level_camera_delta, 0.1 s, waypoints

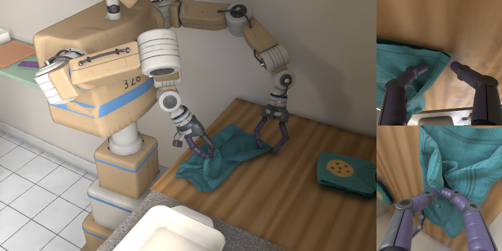R 62 761 905, 51 86 -6, -73 47 50, 0, tips 0 -7 146, 0 9 147. L 270 799 994, -14 94 -31, 85 -5 -52, 36, tips 0 27 146, 0 -26 147. Base. Camera 1720, 0 58 81, 100 0 0

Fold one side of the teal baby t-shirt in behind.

R500499500t500534476i500453462 L500503500500499500501t500500500i500499500 B500500500
